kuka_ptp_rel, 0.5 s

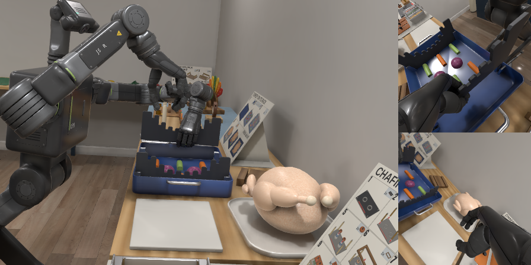R joints 112 67 -64 107 99 -93 19, 421 -291 1181, 0 1 -100, 90 43 0, 32, tips 15 23 124, 24 70 125, 7 70 125, -10 41 66, -22 39 59. L joints 81 59 -68 97 106 -99 -49, 403 300 940, -20 33 -92, 9 94 32, 0, tips 16 -53 120, 22 -58 126, 4 -46 121, -12 -46 119, -27 -54 109. Torso joints 255. Base. Camera 574 -1347 1349, -6 98 -21, 99 8 8

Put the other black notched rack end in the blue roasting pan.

R: GRIP(32.2)
L: PTP_REL {A1 -1.91, A2 0.58, A3 -0.18, A4 -0.15, A5 -1.37, A6 2.19, A7 -1.90}
L: SET_middle({middle_x -0.5, middle_y 1.5, middle_z -0.6})
L: SET_little({little_x 1.0, little_y -1.3, little_z 0.6})
